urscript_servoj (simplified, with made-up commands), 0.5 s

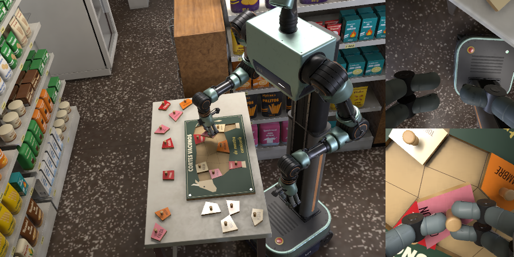R joints -21 13 111 12 -95 -89, 276 -294 888, -10 -1 -99, -7 100 0, 2, tips 0 -11 129, 12 10 131, -12 7 130. L joints -31 6 120 5 -89 93, 248 258 899, 0 0 -100, 0 -100 0, 18, tips 0 18 129, 12 -17 131, -12 -17 131. Torso joints 908. Base. Camera 965 987 2375, -30 -65 -70, -84 52 -12
right: servoj([-0.3712, 0.2310, 1.9332, 0.2162, -1.6549, -1.5602])
right: rq_move(250)
right: set_thumb([0.000, -0.011, 0.129])
right: set_index([0.012, 0.010, 0.131])
right: set_middle([-0.012, 0.007, 0.130])
left: servoj([-0.5355, 0.1038, 2.0945, 0.0859, -1.5563, 1.6209])
left: rq_move(219)
left: set_thumb([0.000, 0.018, 0.129])
left: set_index([0.012, -0.017, 0.131])
left: set_middle([-0.012, -0.017, 0.131])
set_torso([0.908])
set_base([0.000, 0.000, 0.0000])

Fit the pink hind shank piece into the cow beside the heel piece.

right: servoj([-0.5627, 0.2930, 2.0449, 0.2521, -1.6032, -1.8637])
right: rq_move(254)
right: set_thumb([0.000, -0.010, 0.129])
right: set_index([0.012, 0.008, 0.130])
left: rq_move(218)
set_base([0.000, 0.000, -0.0002])
